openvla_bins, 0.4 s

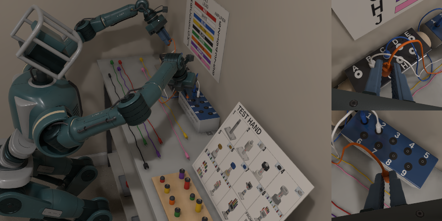R 88 -71 1541, 28 52 81, 90 14 -41, 10. L 11 -337 1825, 58 76 28, -46 60 -66, 16. Base. Camera 951, 5 -83 -56

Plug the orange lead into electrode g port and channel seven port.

141 117 157 174 154 135 1 142 146 134 93 127 80 1 128 128 128
